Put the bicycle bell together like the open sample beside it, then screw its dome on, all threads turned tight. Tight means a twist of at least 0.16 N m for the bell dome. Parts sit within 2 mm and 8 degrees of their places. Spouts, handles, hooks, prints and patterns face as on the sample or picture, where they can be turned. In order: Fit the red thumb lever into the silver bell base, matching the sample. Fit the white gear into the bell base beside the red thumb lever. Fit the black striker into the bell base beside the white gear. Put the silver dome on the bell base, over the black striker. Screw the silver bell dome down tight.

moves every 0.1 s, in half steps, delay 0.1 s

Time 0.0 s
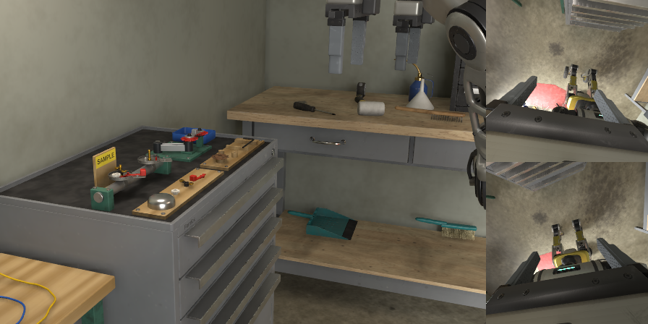C517 R587540554500600500543500590110e639508599 L546533493500600500543500590110e582512440

hold
B503500496
B510500485
B519499470
B528499455
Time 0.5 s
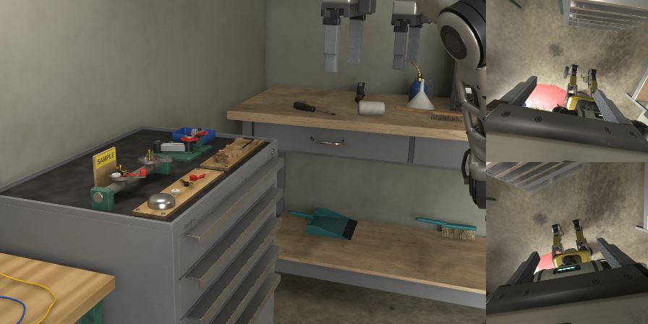C517 R586540557500600500545500589110e639508600 L543533497499600500545500589110e579512442

L497502506 B536498443
R500500502 B542498434
B546497428
B547497426
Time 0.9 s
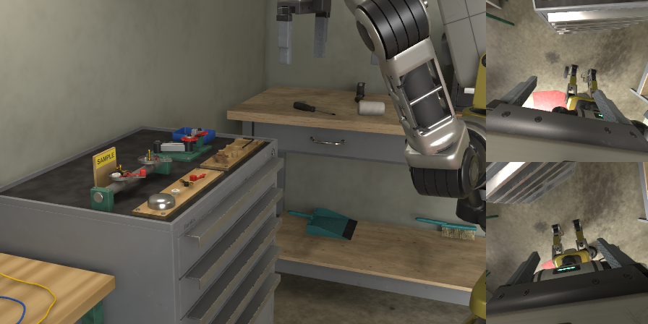C517 R580540574500600500560500580110e640508607 L528533523500600500560500580110e556512461

B546497428
B542497433
R502500500 B537498441
B530498452
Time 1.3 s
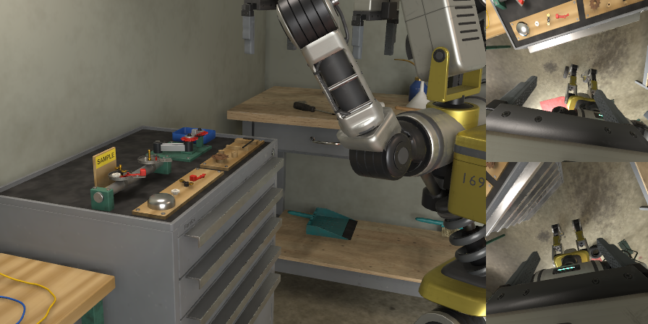C517 R577540597500600500576500565110e643508616 L516533558500600500576500566110e529512491

R500500498 B521499466
L500498496 B512500481
hold
hold
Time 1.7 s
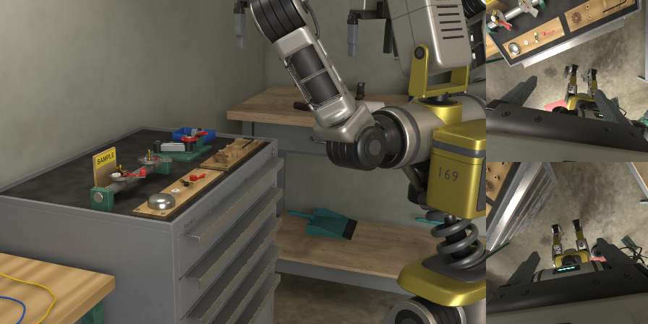C517 R578540607500600500581500558110e645508621 L513533573500600500581500559110e519512509

hold
R500500500 L500500500
hold
hold
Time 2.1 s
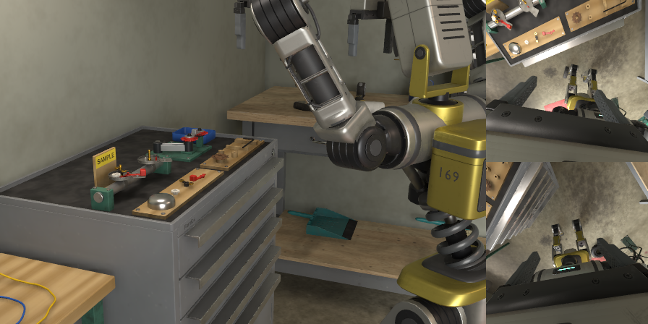C517 R578540606500600500581500559110e645508621 L513533572500600500581500559110e519512508

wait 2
L496500500500502500500
L492502499500506500460
L482508500500516500460
L474518501500526500460
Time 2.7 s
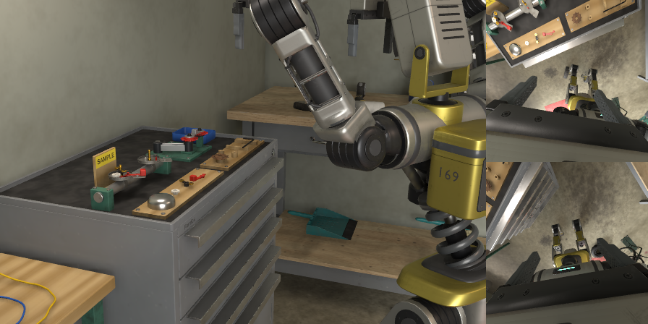C517 R578540606500600500581500559110e645508621 L512533572500600500582500557099e518512509

L466536500500532500460
L460554498500536500467
L458564498500536500500
L458568500500536500500
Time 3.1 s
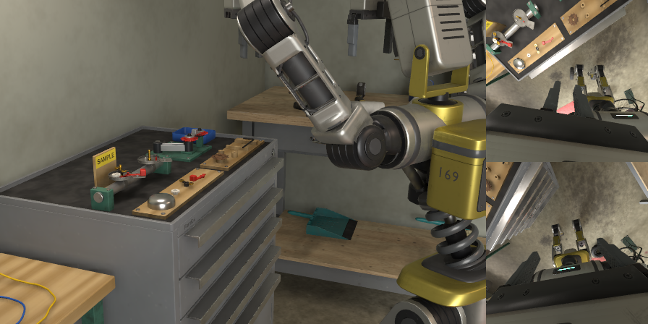C517 R578540606500600500581500559110e645508621 L505540572500600500593500537026e512517507

L458568500500536500500
L458568500500538500500
L460568500500538500500
L460568500500536500500
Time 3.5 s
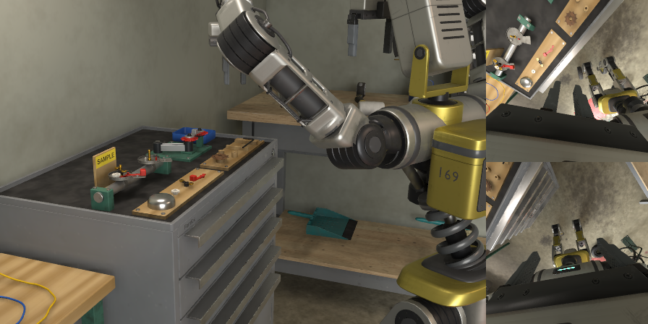C517 R578540606500600500581500559110e645508621 L496555572500600500599500511026e504525505

L460568500500536500500
L458570498500538500500
L458570498500538500500
L460568500500536500500
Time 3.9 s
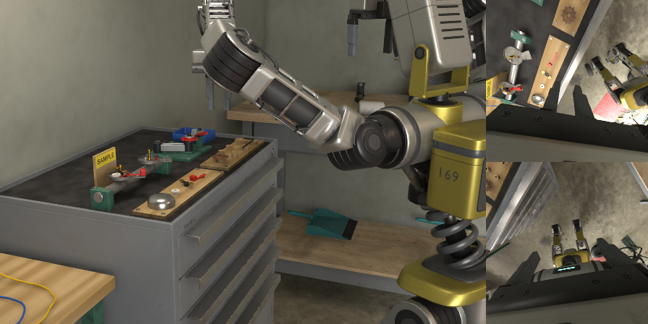C517 R578540606500600500581500559110e645508621 L487570572500600500599500483026e498533503

L460568500500536502500
L462568500500534502500
L466566498502532500500
L470562499502528500500
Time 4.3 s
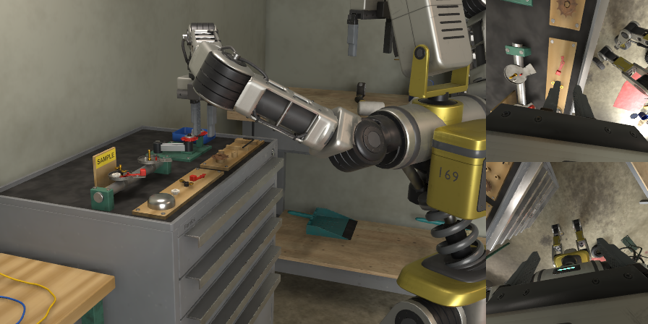C517 R578540606500600500581500559110e645508621 L479585572500600499591500458026e494540502

L476554500500520500500
L482546500500514500500
L490534499500508500500
L494522499500506500500
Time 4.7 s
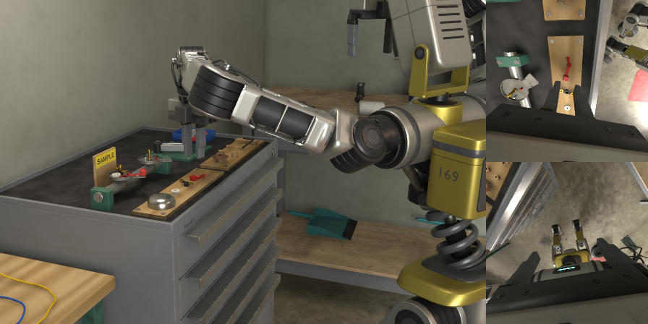C517 R578540606500600500581500559110e645508621 L473597572500600500582500443026e491545502

L498512500
hold
L500502500
hold
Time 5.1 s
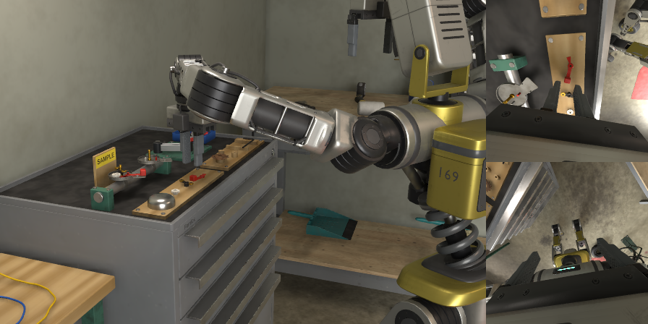C517 R578540606500600500581500559110e645508621 L473600572500600500581500441026e491547502

hold
L502506500
L502512500500498500500
L502524500
L502534500500498500500e494518497
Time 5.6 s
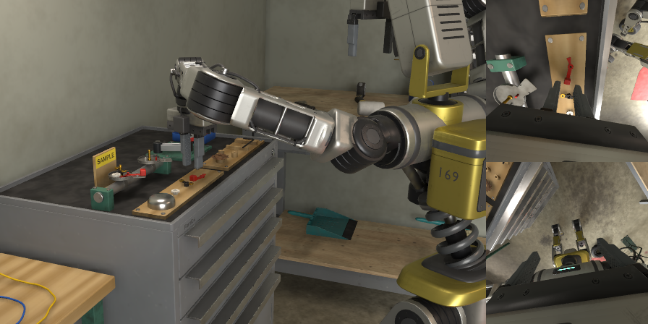C517 R578540606500600500581500559110e645508621 L473602572500600500581500442026e491547502

L500536500
L500530500
L500518500
L500510500500500502474
